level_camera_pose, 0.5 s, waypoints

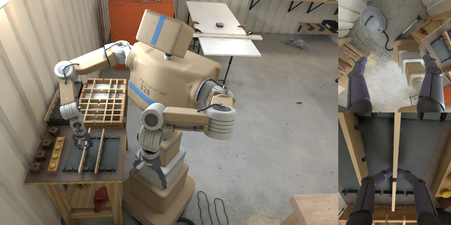R -393 1092 791, 0 100 0, -100 0 -6, 2, tips 0 -9 145, 0 10 146. L -12 802 470, 0 100 0, -81 0 58, 126, tips 0 75 146, 0 -74 147. Base. Camera 1137, 6 69 72, 100 -8 0
R402773448500600500400500494002t500500500i500500500 L497700368500600500419500558126t500500500i500500500 B500500500

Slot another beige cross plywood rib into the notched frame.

R402758452500600500400500507000t500529481i500457468 L497700367
